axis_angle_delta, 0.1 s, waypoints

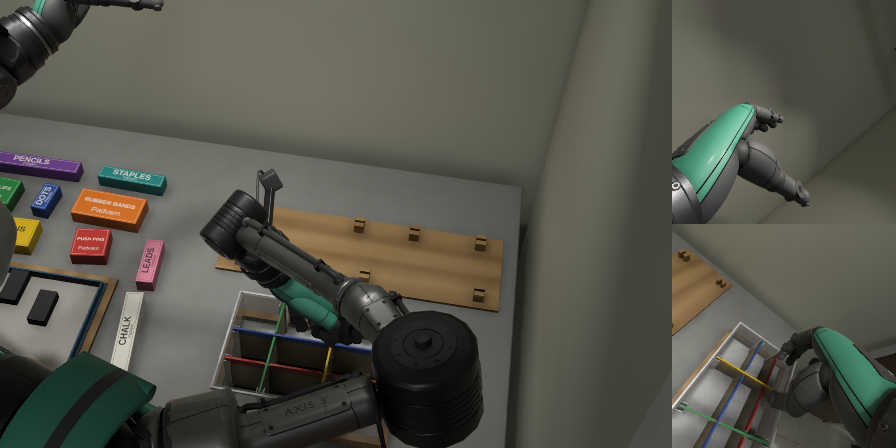R 403 -244 154, -2 -1 -100, 29 -96 0, 45, tips 15 17 124, 24 77 125, 6 77 125, -10 40 66, -21 39 60. L 501 33 555, 58 -81 12, -78 -59 -23, 96, tips 15 12 123, 21 -106 124, 4 -106 125, -13 -107 122, -28 -104 102. Camera -200 -545 1158, 58 28 -76, 45 -89 2

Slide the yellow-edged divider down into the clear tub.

right position: -2.0 0.1 3.9; rotation: -0.32 0.93 -0.17 0.3; gripper: 4.6; thumb: 0.0 -0.1 0.0; index: 0.0 0.0 0.0; middle: 0.1 0.0 0.0; ring: 0.0 0.0 0.0; little: 0.1 0.0 0.0
left position: 0.0 -0.1 0.0; rotation: 0.22 0.97 0.03 0.7
